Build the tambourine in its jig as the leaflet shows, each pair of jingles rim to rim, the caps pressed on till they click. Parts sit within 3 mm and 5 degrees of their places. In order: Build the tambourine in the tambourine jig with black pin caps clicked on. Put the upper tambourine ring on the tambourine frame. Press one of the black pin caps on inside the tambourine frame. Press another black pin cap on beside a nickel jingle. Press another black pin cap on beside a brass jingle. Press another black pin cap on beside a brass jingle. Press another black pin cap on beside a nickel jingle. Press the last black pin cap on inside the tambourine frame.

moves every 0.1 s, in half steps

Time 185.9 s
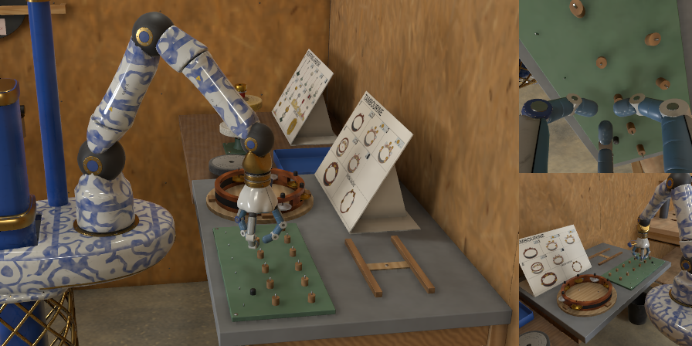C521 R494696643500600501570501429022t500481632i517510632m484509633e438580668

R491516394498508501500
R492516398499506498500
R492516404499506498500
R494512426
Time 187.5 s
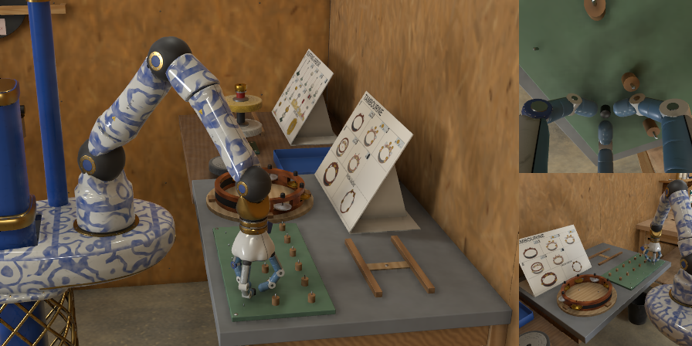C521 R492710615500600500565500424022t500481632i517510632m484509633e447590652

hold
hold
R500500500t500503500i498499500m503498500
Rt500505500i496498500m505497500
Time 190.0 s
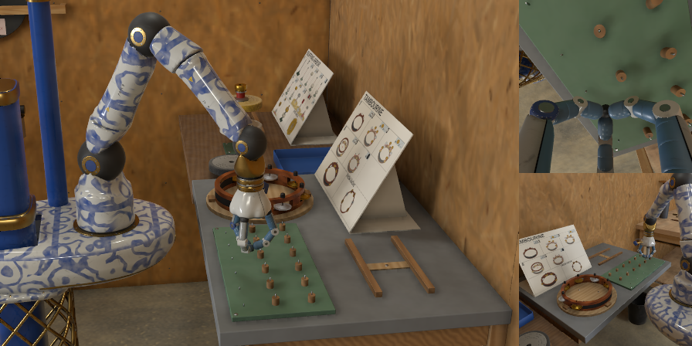C521 R490694636500600500566499425008t500488632i511507632m491505632e434579668

R493484609m506497496
R491486609502498499500
R491488609502498499500
R493490607
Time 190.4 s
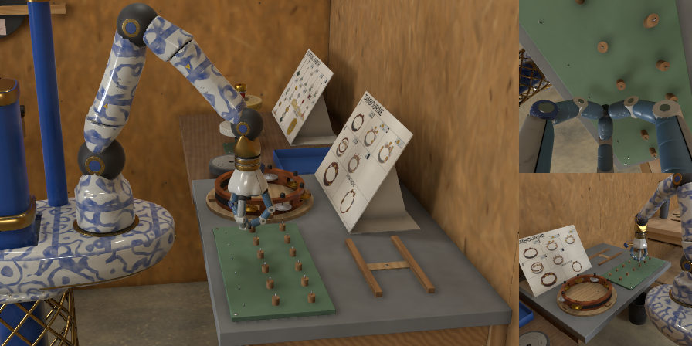C521 R488691662501600499567499426007t500488632i511506632m491505632e427575675

R493490607502498501500
R493490607
R492490611t500503498i495497496m505497496
R492492611502498499500i494496496
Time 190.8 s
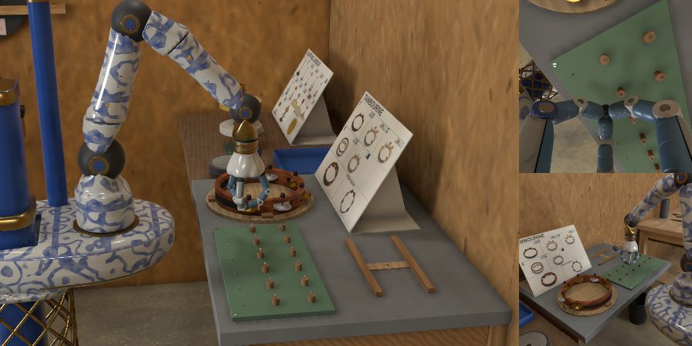C521 R486689685500600499568499427007t500488632i511506632m491505632e424574681

R493494607i495497496
R493496607502498501500t500504498i495496496
R493498609502498501500i494496496
R494498611
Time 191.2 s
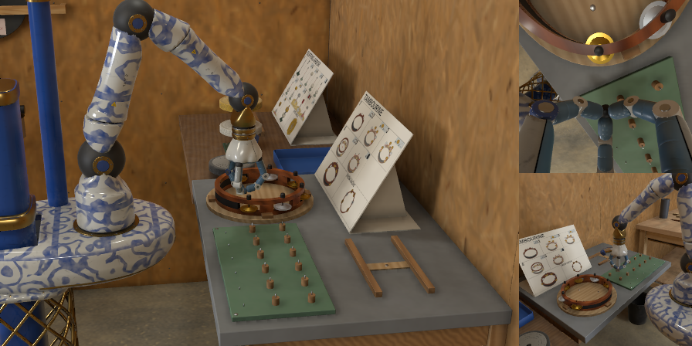C521 R485688707500600499569500428007t500488632i511506632m491505632e425575686

R492498611502498499500
R492500611
R493502607502498499500
R491502609
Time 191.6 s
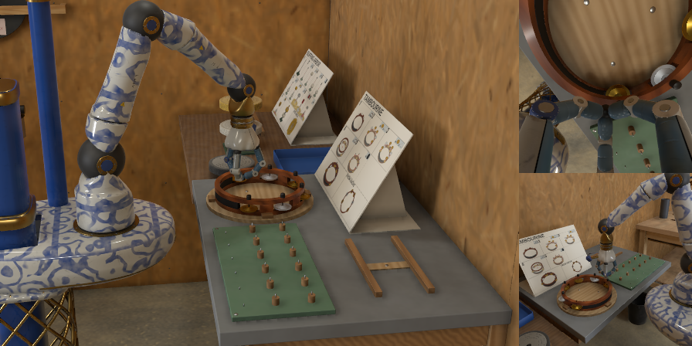C521 R483688727500600499570500428007t500488632i511506632m491505632e429577693

R491504609502498499500
R491506609
R493508609502498499500
R493508607502498499500
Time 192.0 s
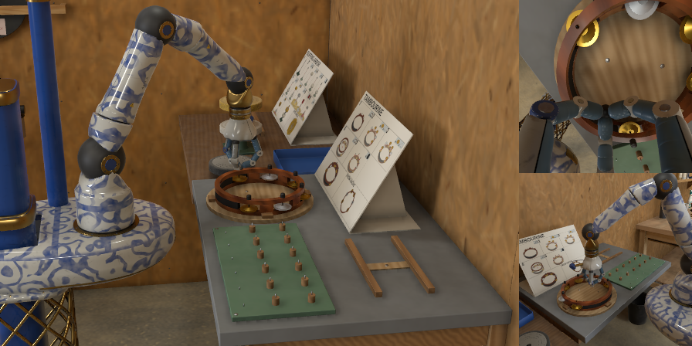C521 R481689753500600499570500429007t500488632i511506632m491505632e434582704

R492508603502498499500e528532550
R493506594502498499500
R497504572502498499500
R496504547
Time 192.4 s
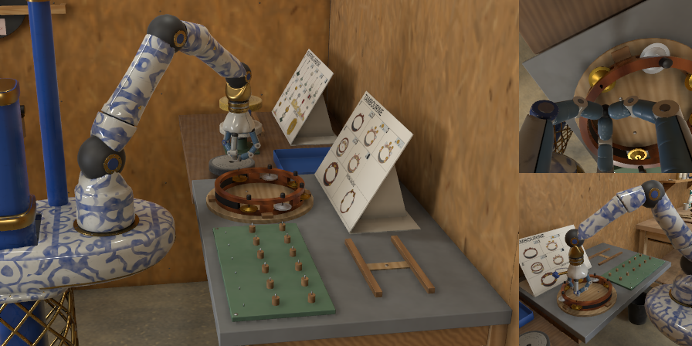C521 R480690773500600499572500430007t500488632i511506632m491505632e439589714

R499502523t500503498i495496496m504497497
Rt500502499i496497497m503498498
hold
hold
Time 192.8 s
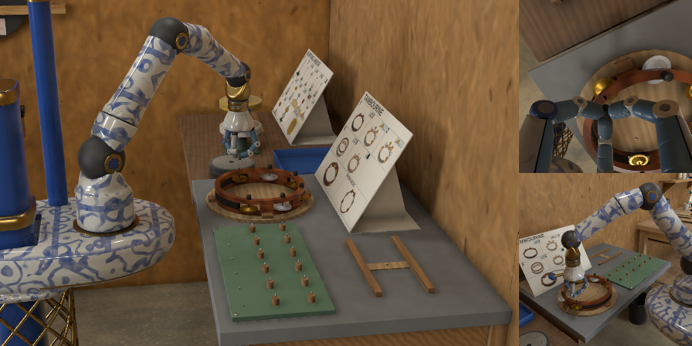C521 R480691776500600500572500430008t500488632i511506632m491505632e439590716

hold
R499510496
R498522494
R499528496
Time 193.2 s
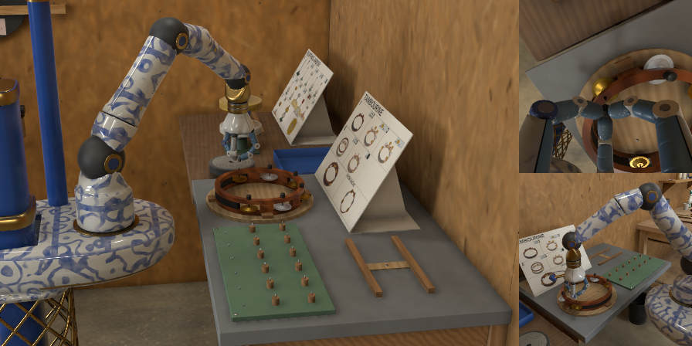C521 R480693775500600500572500430008t500487632i511506632m491505632e440590716

R500526500
R500520500
R500516500
R500514500
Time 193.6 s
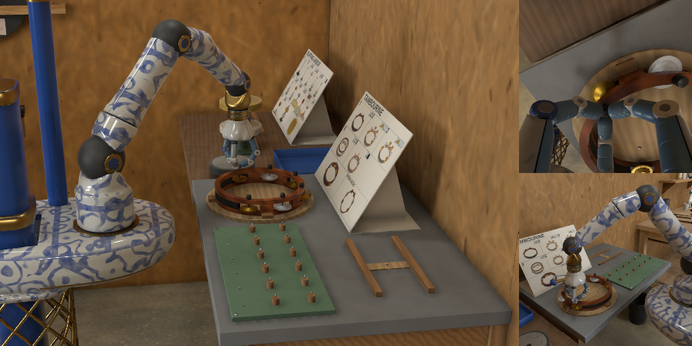C521 R480697775500600500572500430008t500487632i511506632m491505632e441592718

R500516500
R500514500
R499514498
R499514498t500504498m504497497
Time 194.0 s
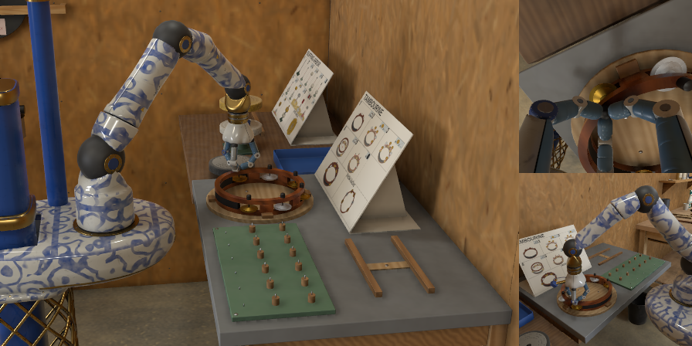C521 R480699775500600500572500430008t500487632i511506631m491505631e442593718

Ri495496497m505497497
Ri494496497
hold
Rt500503499i495497498m503498499
R500504500t500501500i498499500m501499500
R500500500t500499500i501500500m499500500
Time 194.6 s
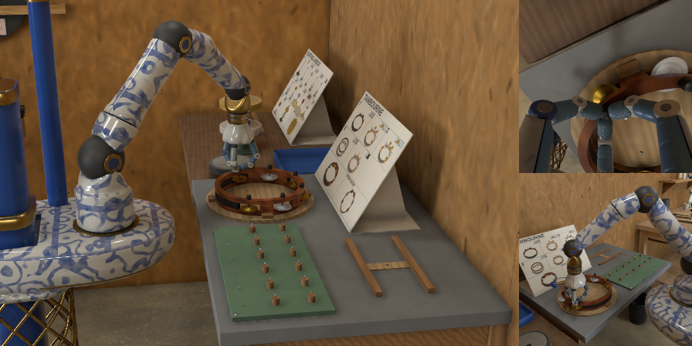C521 R480700775500600500572500430008t500487631i512506631m491505631e442593718

R500498500t500499500i501501500m499501500
R499498498t500498500i502501500m498501500
R500492500t500497500i502501500m498501500
R500482500t500496500i503502500m497502500
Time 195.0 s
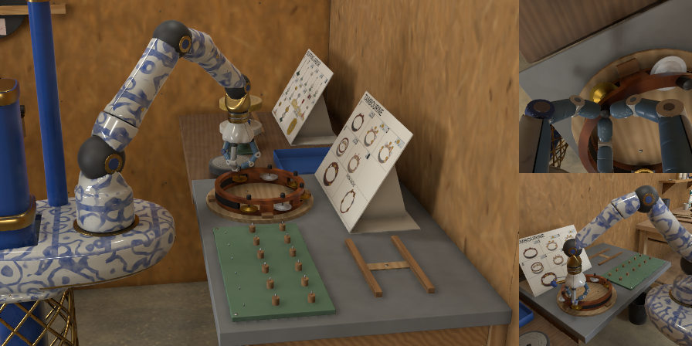C521 R480698775500600500572500430014t500484632i514507631m489506631e441592718

R496466499m496502500
R487452498i502501501m496503501
R474438496t500493501i506504501m492505501
R463430495t500488501i511507501m488507501
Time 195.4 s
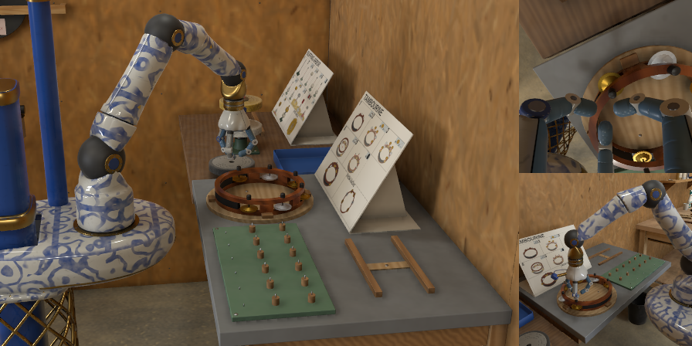C521 R477689775500600500572500430022t500480632i517509632m484509632e437588715

R458426494t500485504i514509506m485509506
R458430494t500486509i513508510m487508510
R465446494t500487512i512507512m488507512
R478464496
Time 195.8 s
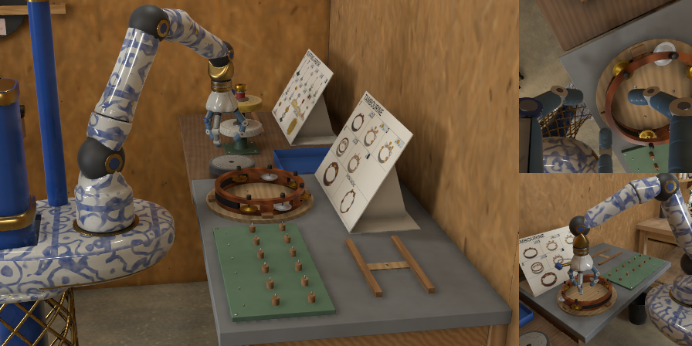C521 R468675773501600500572500430065t500460643i535521643m465520643e429582709

R489482499m496502504
Rt500497502
R500500500t500499499
Rt500500499
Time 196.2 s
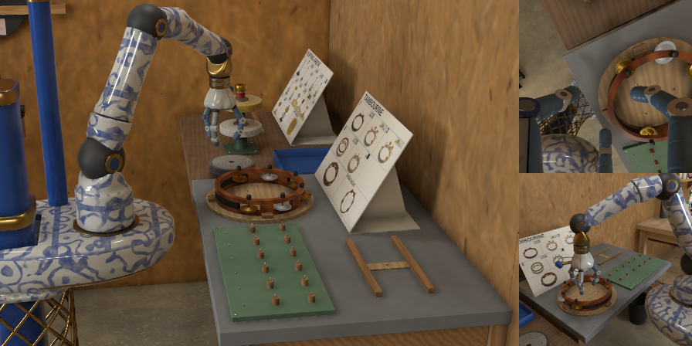C521 R467673773500600500572500430070t500457645i537522645m463521646e428581708

hold
hold
hold
hold
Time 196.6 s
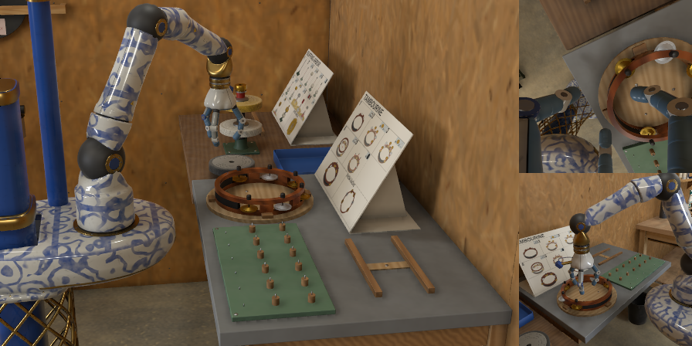C521 R467673773500600500572500430070t500457645i537522645m463521646e428581708

hold
hold
hold
hold
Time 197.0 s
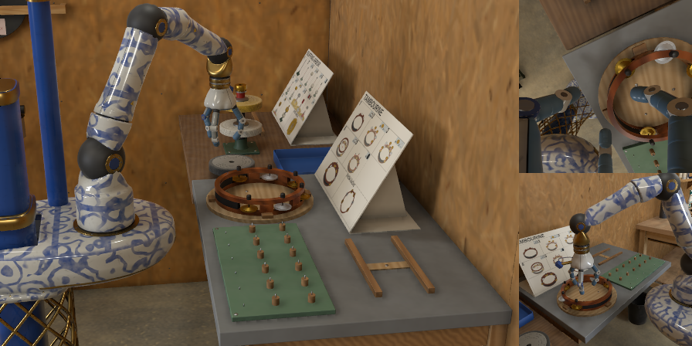C521 R467673773500600500572500430070t500457645i537522645m463521646e428581708

done
